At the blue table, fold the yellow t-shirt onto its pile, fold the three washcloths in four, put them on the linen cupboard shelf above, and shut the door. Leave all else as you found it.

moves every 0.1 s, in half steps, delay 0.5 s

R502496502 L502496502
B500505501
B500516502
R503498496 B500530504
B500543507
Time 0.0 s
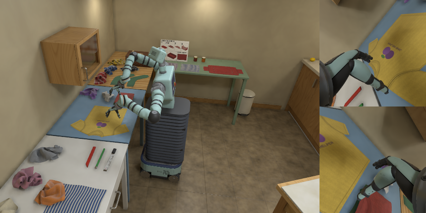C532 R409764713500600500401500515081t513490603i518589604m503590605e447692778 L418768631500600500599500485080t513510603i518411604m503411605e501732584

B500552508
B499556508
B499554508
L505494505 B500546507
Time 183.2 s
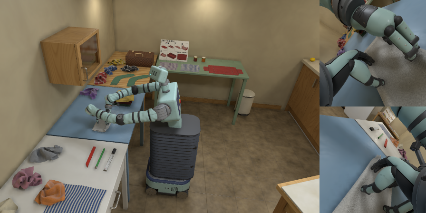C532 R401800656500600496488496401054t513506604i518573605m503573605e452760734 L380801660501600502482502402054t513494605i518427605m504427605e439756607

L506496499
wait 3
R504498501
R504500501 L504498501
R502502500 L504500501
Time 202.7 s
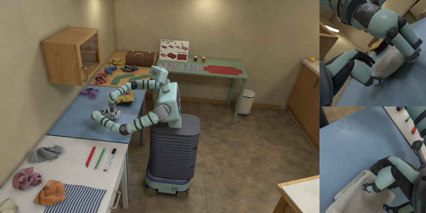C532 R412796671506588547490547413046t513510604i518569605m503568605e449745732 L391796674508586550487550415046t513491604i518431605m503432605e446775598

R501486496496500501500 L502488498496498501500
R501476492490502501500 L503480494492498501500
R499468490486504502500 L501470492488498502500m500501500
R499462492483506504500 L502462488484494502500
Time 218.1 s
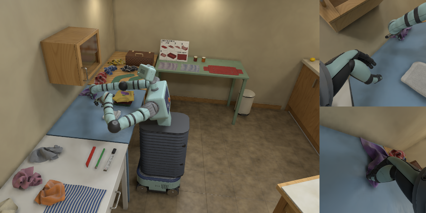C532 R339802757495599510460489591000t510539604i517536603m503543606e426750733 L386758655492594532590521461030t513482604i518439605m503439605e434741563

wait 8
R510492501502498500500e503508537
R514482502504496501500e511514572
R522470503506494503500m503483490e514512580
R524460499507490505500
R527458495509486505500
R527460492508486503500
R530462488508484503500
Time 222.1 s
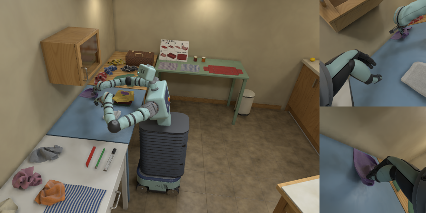C532 R351786753484597520442474577000t510541603i517536603m502543607e435753767 L386758655492594532590521461030t513482604i518439605m503439605e434741563

R529468482499486504500 L505492495504498499500
R531466480499484506500 L505492493504500499500
R533466478499484506500 L505490493504500499500
R531464478501484504500 L505490491504498499500
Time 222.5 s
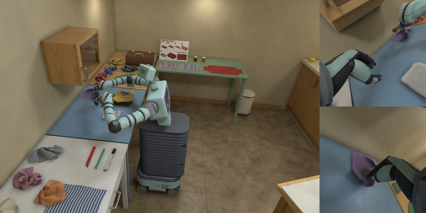C532 R354782751480596520438472573000t510541603i517536603m502543607e437751771 L386757654493594533590521462030t513482604i518439605m503439605e435740562

R529464478501484504500 L503492490504498499500
R529466476499484506500 L503492492
R529466476497484504500 L503490492504498499500
R529466476496484501500 L505490493
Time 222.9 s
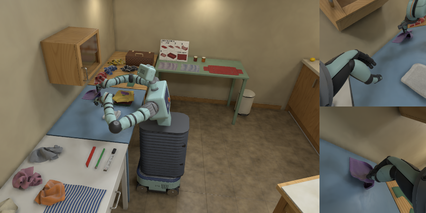C532 R359775747474595517431469566000t510541603i517536603m502543607e441749777 L386756652493593536591521463030t513482604i518439605m503439605e437740560

R528466473494486501500 L505492493504500501500
R528468471494486501500 L505492493504500499500
R528468471494486499500 L503490490504498499500
R526468469494486499500 L503490490504498499500
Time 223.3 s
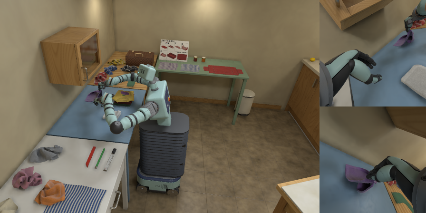C532 R366768741468594514425466557000t510541603i517537603m502543607e443747781 L387754650494592539591521465030t513482604i518439605m503439605e439739559

R527468467494486501500 L505490493504498499500
R524466469494486501500 L505490493504498499500
R522466471494486501500 L503490492
R522466471496486501500 L503492492504500499500
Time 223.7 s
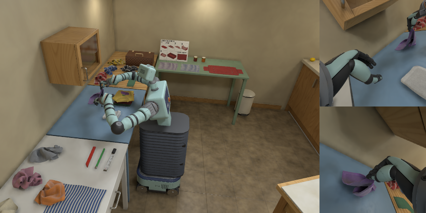C532 R371762735465594507419467549000t511541603i517537603m502543607e445744783 L387753649494591542592521466030t513482604i518439605m503439605e441739557

R522466473496488499500 L505492491504498499500
R518462472494488499500 L505492491504498499500
R516460474494490499500 L505490493
R516460474494492497500 L503490492504500501500
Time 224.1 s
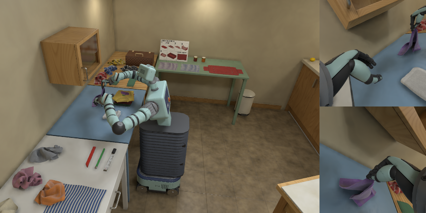C532 R377755728465594499415468541000t511541603i517537603m503543607e445741783 L388751647495589545592521468030t513482604i518439605m503439605e443738555

R516460474493492495500 L503490492504498499500
R516458474493492495500 L505492493504498499500
R513456476493494495500 L505490493504498499500
R513456476495494495500 L505490491504498499500
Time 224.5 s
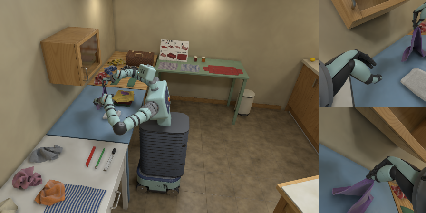C532 R381748721465593492411469534000t511541603i517537603m503543607e445738783 L388750645495588547593521470030t513482604i518439605m503439605e445737553

R511454477495494495500 L503490492504500499500
R511454477493494495500 L503492492504500499500
R511454479492494497500 L505492493
R509454481494492497500 L505490493504498501500
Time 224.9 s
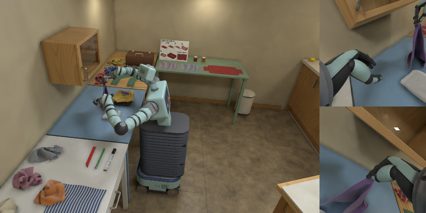C532 R384740715468594485408474530000t511541603i517537603m503543607e443733780 L388749643496587550593521471030t513482604i518439605m503439605e448736552

R506452483495494495500 L505490493504498499500
R506452485495496495500 L505490493504498499500
R506452485494496497500 L505490493504498499500
R504452486495498495500 L505492493504500499500
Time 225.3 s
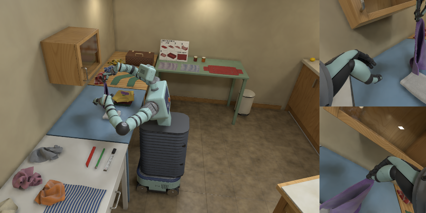C532 R386730710473594480406479527000t511541603i517537603m503543607e441726777 L389747641496585553594521472030t513482604i518439605m503439605e450735550

R504452488497500496500 L503492492504500499500
R503454490497500496500 L503492492
R503458492 L505492495502498500500
R503462492496500497500 L505492495504498501500
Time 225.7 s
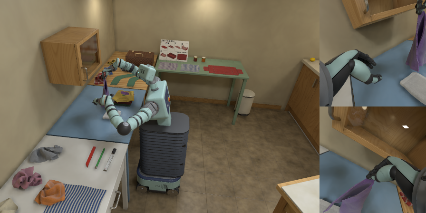C532 R387720705477594475404483524000t511541603i517537603m503543607e440720773 L389746640496583555594521474030t513482604i518439605m503439605e453733549

R505466495496500497500 L504492497
R504470497498500498500 L503492496502500498500
R502476498498500498500e492496483
R502480500e494498487 L504496499
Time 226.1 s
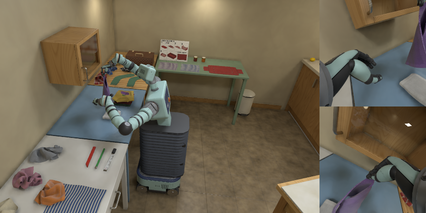C532 R387711702481594472404487523000t510541603i517537603m503543607e440713769 L390744638497582557595521475030t513482604i518439605m503439605e455732548

R502484500498500500500 L504496499
R504488501
hold
hold
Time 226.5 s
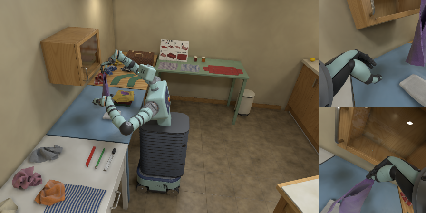C532 R388703700483594470403490523000t510541603i517537603m503543607e440708765 L390743637497581559595521477030t513482604i518439605m503439605e457731547

R502498502
hold
hold
hold
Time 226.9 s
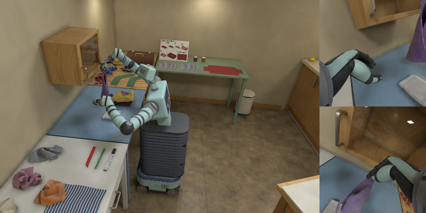C532 R388700700484594469403491523000t510541603i517537603m503543607e440706764 L390743636497580559595521477030t513482604i518439605m503439605e458731547

hold
L502496500
hold
hold
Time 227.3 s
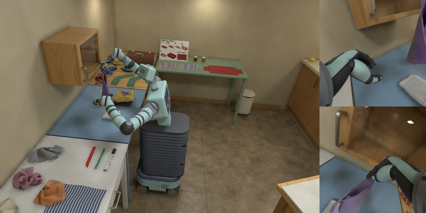C532 R387701700484594469403491523000t510541603i517537603m503543607e440706764 L390743636497580559595521477030t513482604i518439605m503439605e458731547

hold
hold
hold
hold
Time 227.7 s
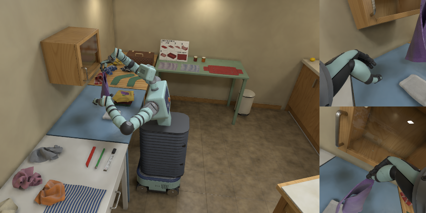C532 R387701700484594469403491523000t510541603i517537603m503543607e440706764 L390743636497580559595521477030t513482604i518439605m503439605e458731547

hold
hold
hold
hold
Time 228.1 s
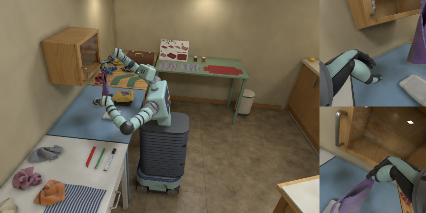C532 R387701700484594469403491523000t510541603i517537603m503543607e440706764 L390743636497580559595521477030t513482604i518439605m503439605e458731547

hold
hold
hold
hold
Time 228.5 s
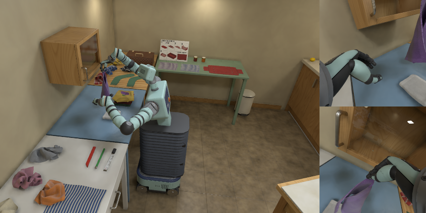C532 R387701700484594469403491523000t510541603i517537603m503543607e440706764 L390743636497580559595521477030t513482604i518439605m503439605e458731547

hold
hold
hold
hold
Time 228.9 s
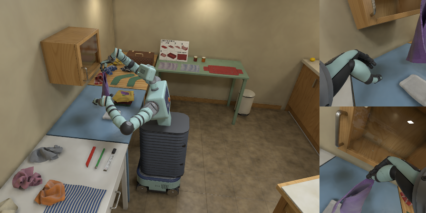C532 R387701700484594469403491523000t510541603i517537603m503543607e440706764 L390743636497580559595521477030t513482604i518439605m503439605e458731547

hold
hold
hold
hold
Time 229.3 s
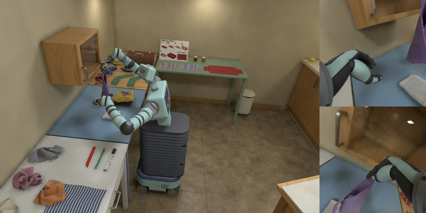C532 R387701700484594469403491523000t510541603i517537603m503543607e440706764 L390743636497580559595521477030t513482604i518439605m503439605e458731547

hold
hold
hold
hold
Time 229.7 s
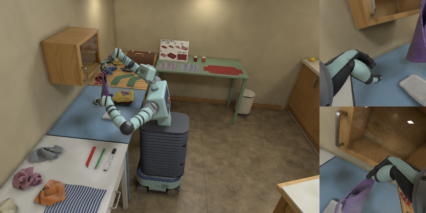C532 R387701700484594469403491523000t510541603i517537603m503543607e440706764 L390743636497580559595521477030t513482604i518439605m503439605e458731547

hold
hold
hold
hold
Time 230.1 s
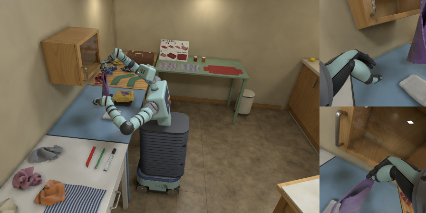C532 R387701700484594469403491523000t510541603i517537603m503543607e440706764 L390743636497580559595521477030t513482604i518439605m503439605e458731547

hold
hold
hold
hold
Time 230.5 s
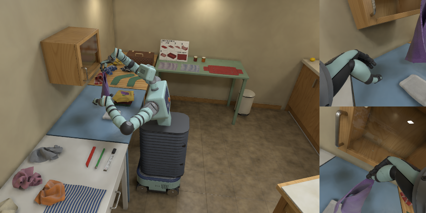C532 R387701700484594469403491523000t510541603i517537603m503543607e440706764 L390743636497580559595521477030t513482604i518439605m503439605e458731547

hold
hold
hold
hold
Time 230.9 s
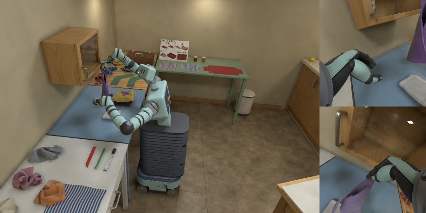C532 R387701700484594469403491523000t510541603i517537603m503543607e440706764 L390743636497580559595521477030t513482604i518439605m503439605e458731547

hold
hold
hold
R502496502
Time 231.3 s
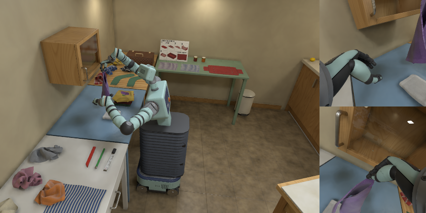C532 R387701700484594469403491523000t510541603i517537603m503543607e440706764 L390743636497580559595521477030t513482604i518439605m503439605e458731547

R499496504 B499501500
R497496506 B497502500
R495496507 B495502500
R493496509 B493503500
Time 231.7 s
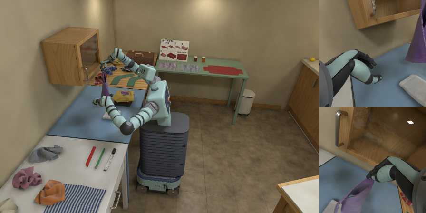C532 R387701700484594469403491523000t510541603i517537603m503543607e440706764 L390743636497580559595521477030t513482604i518439605m503439605e458731547

R488496513500500500500 B492504500
R486496512 B490505500
R482498512 B489506500
R482498514 B488506500
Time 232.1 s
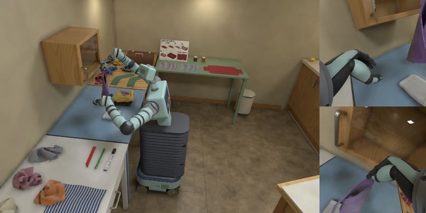C532 R387701700484594469403491523000t510541603i517537603m503543607e440707763 L390743636497580559595520477030t513482604i518439605m503439605e458731546

R480496515 B488506500
R477496519 B487507500
R477498519 B486507500
R478498517 B486507500
